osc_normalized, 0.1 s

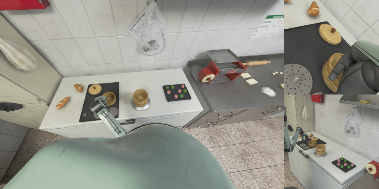R 279 495 109, 2 1 -100, 63 77 2, 16, tips 19 31 148, 20 80 150, 8 53 89, -14 49 80. Base. Head 26 56. Camera 94 31 847, 50 25 -83, 44 -90 0

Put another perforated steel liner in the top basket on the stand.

[-0.065, 0.065, -0.042, -0.002, 0.005, 0.018, 0.75, 0.000, 0.013, -0.001, 0.001, -0.011, -0.002, 0.000, 0.000, 0.000, 0.000, 0.000, 0.000, 0.000, 0.000, 0.000, 0.000, 0.000]
